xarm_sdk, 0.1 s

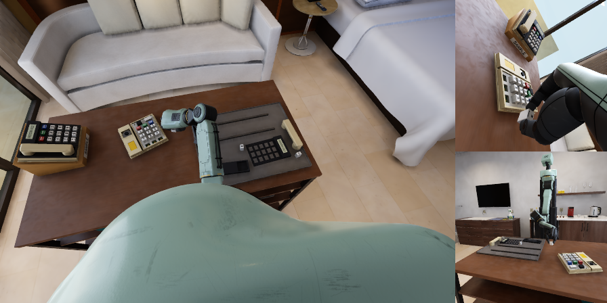R 686 27 910, 43 7 -90, 35 90 24, 7, tips 20 38 148, 21 74 150, 9 54 76, -13 51 68. Base. Head -20 60. Camera 92 -23 1646, 46 -17 -87, -35 -94 0
arm.set_servo_cartesian([686.2, 27.1, 909.7, 165.2, 21.3, 153.2])
arm.set_gripper_position(51)
arm.move_thumb(19.7, 38.1, 147.9)
arm.move_index(21.4, 74.0, 149.8)
arm.move_middle(8.5, 54.2, 76.1)
arm.move_ring(-13.4, 51.4, 67.8)
base.move(0.0, 0.0, 0.0)
head.move(-20.2, 60.4)

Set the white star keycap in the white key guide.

arm.set_servo_cartesian([692.6, 87.9, 908.9, 163.1, 22.3, 167.4])
arm.set_gripper_position(0)
arm.move_thumb(21.7, 49.1, 144.9)
arm.move_index(23.0, 63.1, 146.5)
arm.move_middle(8.5, 54.2, 76.0)
arm.move_ring(-13.4, 51.4, 67.7)
